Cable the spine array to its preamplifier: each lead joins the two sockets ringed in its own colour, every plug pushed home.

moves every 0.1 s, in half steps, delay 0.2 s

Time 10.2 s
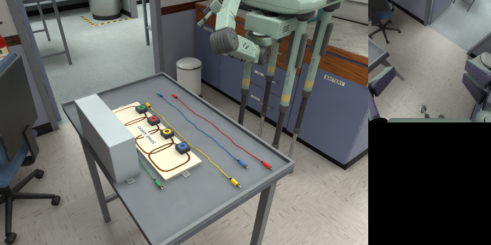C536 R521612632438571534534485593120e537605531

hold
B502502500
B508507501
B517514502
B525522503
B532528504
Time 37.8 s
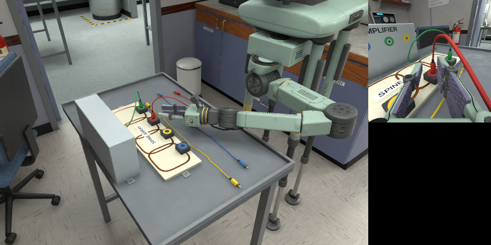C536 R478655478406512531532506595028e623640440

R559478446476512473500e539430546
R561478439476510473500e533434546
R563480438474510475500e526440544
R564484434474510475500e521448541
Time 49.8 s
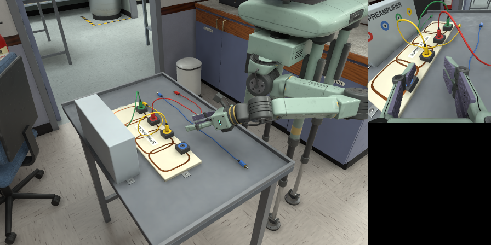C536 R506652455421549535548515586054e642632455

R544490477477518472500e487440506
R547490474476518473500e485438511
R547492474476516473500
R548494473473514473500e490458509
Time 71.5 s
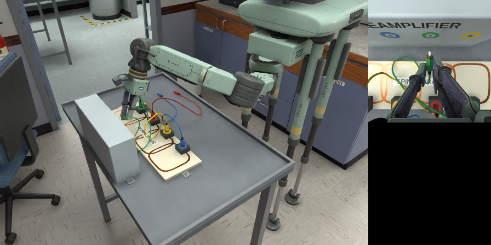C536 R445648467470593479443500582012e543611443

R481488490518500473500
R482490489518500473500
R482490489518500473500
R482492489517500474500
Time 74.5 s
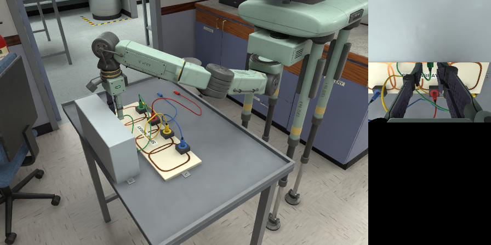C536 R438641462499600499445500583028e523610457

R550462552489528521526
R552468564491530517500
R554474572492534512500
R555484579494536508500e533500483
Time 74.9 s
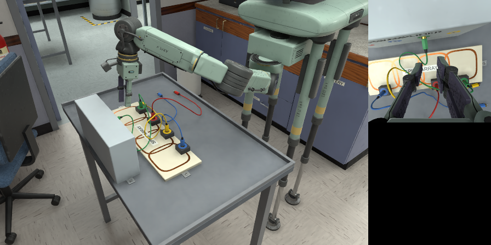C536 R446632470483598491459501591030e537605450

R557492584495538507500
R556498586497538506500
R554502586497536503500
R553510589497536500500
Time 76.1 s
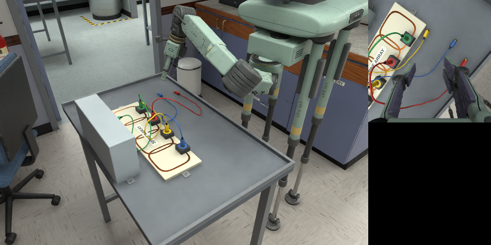C536 R480636524469595500536512593054e540604449

R536550570481530493500e419516554
R529550560478528493500e429502561
R526550552474524492500e443484568
R519544539474518492500
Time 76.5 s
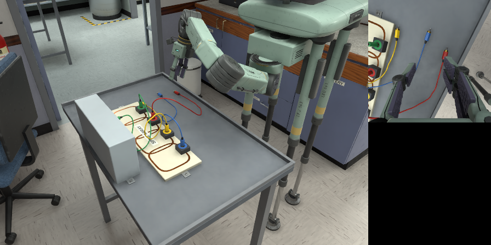C536 R488646541473596495557520580054e527604458

R513534526478512493500
R506520513488508495500
hold
hold
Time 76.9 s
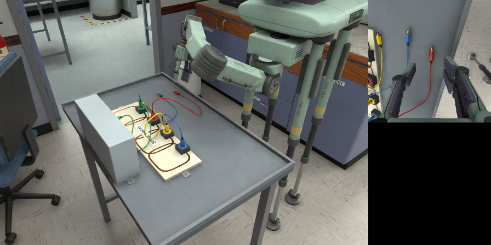C536 R492655550477595481569530566054e516600472

hold
R494518497500500500472
R490534492
R491544490
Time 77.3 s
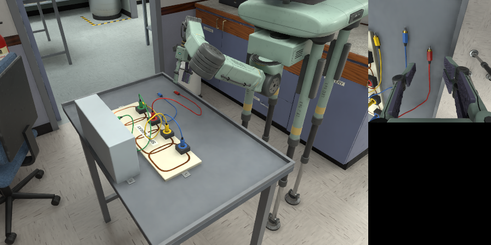C536 R492656550478595479570530564054e516600473

R491540490501500501500
R490536492
R492532494500500500487
R495524494500500500500
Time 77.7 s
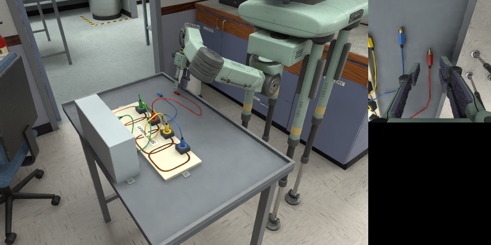C536 R491664548478595479570531564034e515604471

R496516496
R499508499
R499506499500500500479
hold
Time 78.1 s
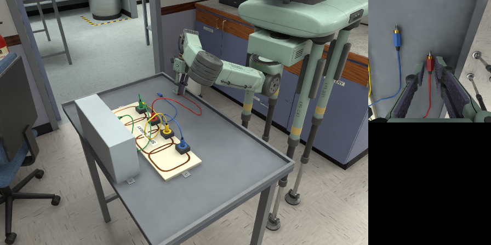C536 R489669547477595480570531564021e514606470

R499504499
hold
hold
hold
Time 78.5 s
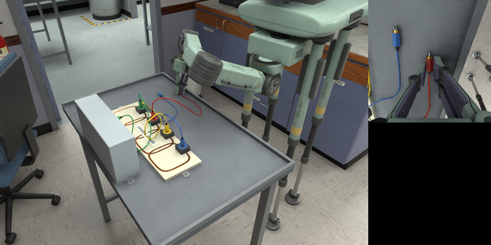C536 R489670547478595480570530565013e514606470

hold
hold
R497482494504498502500
R496458487510496505500
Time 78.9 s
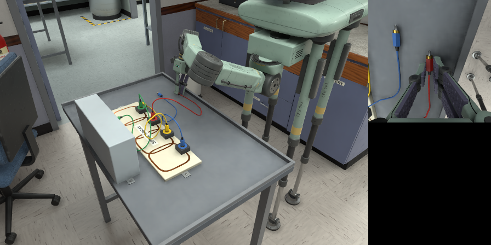C536 R489670547477595480570530564013e514606470

R495438467517490507500
R490430447521482508500e559512428
R485430430521474508500
R483432421519472507500
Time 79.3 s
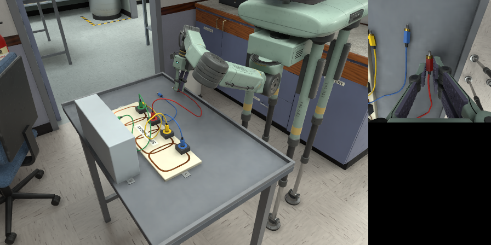C536 R489662544475596485567528569012e520605464

R480432415517468504500
R479436411514468504500
R479442408511466503500
R479448405510466505500
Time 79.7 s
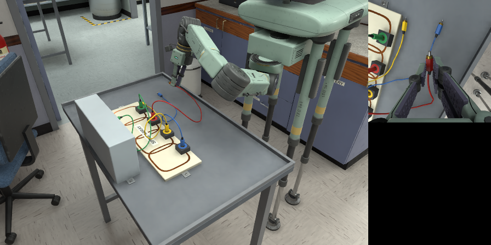C536 R485647528472596494550519584012e535609449

R478454407508466503500e549508474
R475456401508464503500
R475462401507462505500
R477468400507462505500
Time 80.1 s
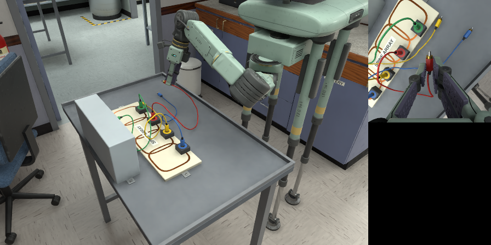C536 R481636508471596496528513595012e547610442

R478476401506464503500
R476482395504462504500
R476492398503462506500
R474500397503462506500e523510490
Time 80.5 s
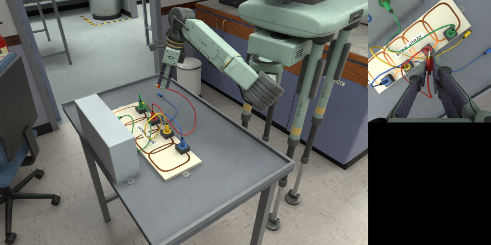C536 R476629487470595493500507600012e557611439

R474512397503462506500e518516490
R476524398503462506500
R477538402501466504500
R479550408501468504500
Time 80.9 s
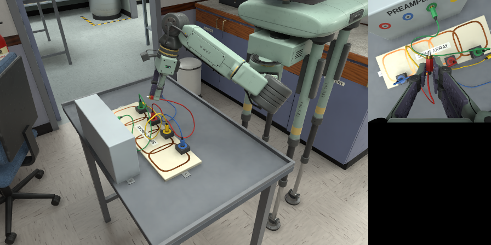C536 R471628465470594488473504596012e562612437

R480564418501472504500
R484568431500476506500
R488560451500484506500
R492546470500490503500
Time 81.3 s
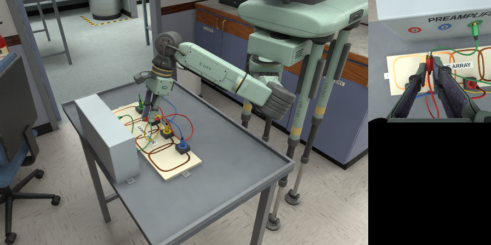C536 R467638445471594482451501587012e565618434

R497526484
hold
R500500500
hold
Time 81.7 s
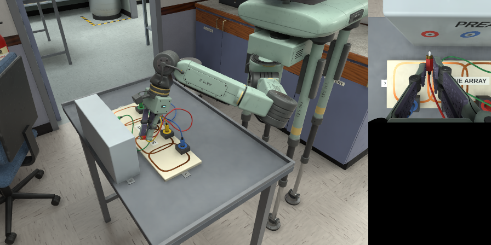C536 R465648437470593480443500582012e567623433

hold
hold
hold
R493496495508500488500
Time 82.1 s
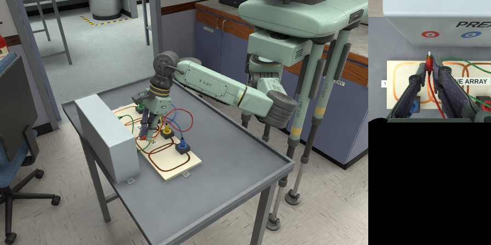C536 R465648437470593480443500582012e567623433

R485492492515500478500
R481490490520500471500e432470523
R482490489518500473500e435462529
R481486488518500473500e429466535
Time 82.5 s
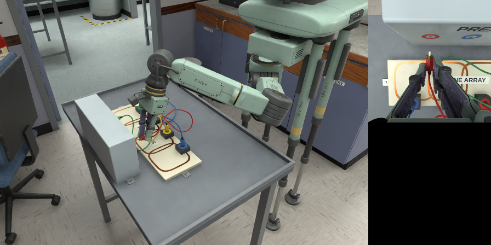C536 R464647436478596485443499582012e561621434

R482488489517500474500
R485494492509500483500
R492498494
R493500493
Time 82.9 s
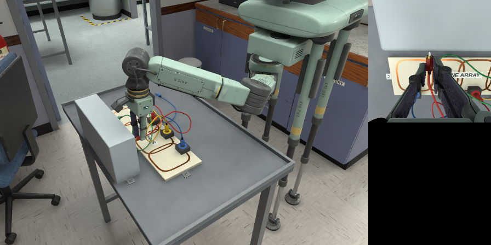C536 R460645434498600499443499582012e546615441

R492500494
R488500492
R485502489499500501500
R482502486497500506500
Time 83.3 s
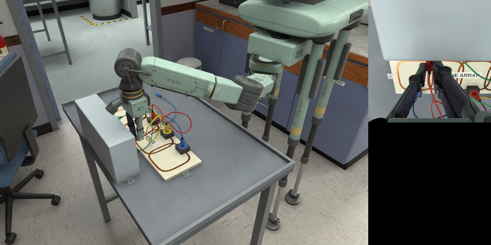C536 R458645433500600500443500582012e542614443

R479502486495498507500
R484502488495498507500
hold
hold
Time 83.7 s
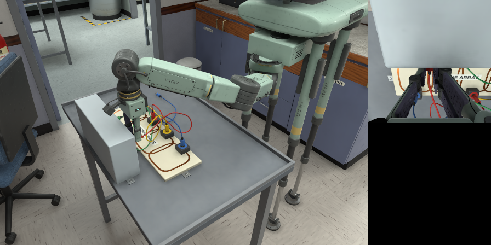C536 R457645432500600500444500583012e540614444

R494502497500498503500
R501500501500498500500
hold
R503500500500500500516
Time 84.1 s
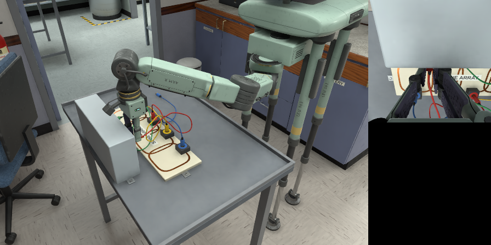C536 R457645432500600500443500582012e540614444

hold
R500500500
hold
hold
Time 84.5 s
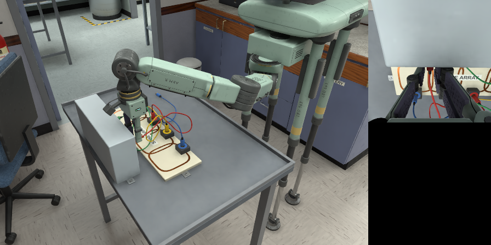C536 R457645432500600500443500582022e541614443

hold
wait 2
R506480503499500501500
R512460511495502507500
R521442527488508514500
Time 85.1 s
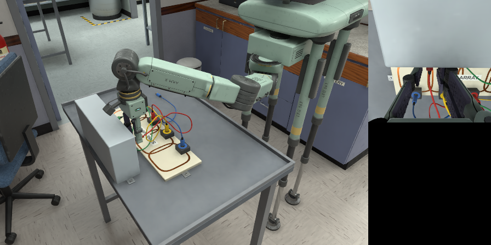C536 R457644432500600500443500582028e541614444

R527440545482516519500
R531444567482522522500
R530452581485528519526
R528462593488534514500
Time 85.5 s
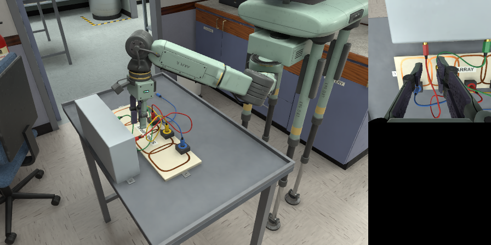C536 R461633439489599490450503586028e549609442

R526472603491536508500
R523484609494538505500e506500497
R520490609496538504500
R518498610497540503500
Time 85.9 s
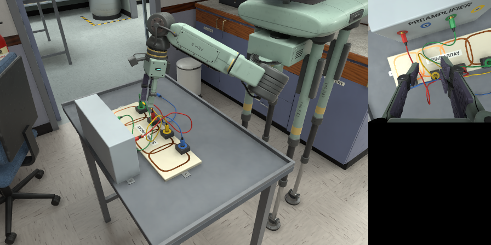C536 R467625459476596486471507595046e559605441

R516504610499540501500
R513510613499540501500
R511514608497538500500
R511518608497538500500
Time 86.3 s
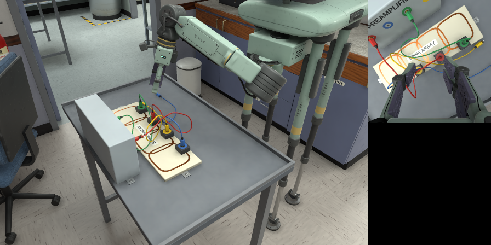C536 R471625482470595490499510599054e557605441

R509522608496538498500
R507530609494538497500
R506536608493538498500e439502528
R505538601492536497500e437502532
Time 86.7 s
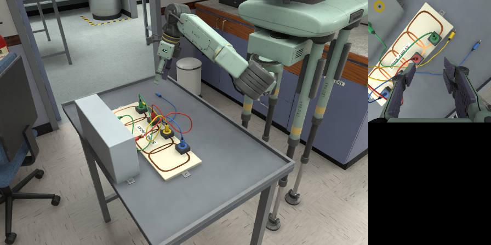C536 R473629505469595495526514595054e549604444

R501544599489536497500e434498540
R499552595485534495500e429498550
R497558589483532493500e412518558
R494562580479528492500e410520568
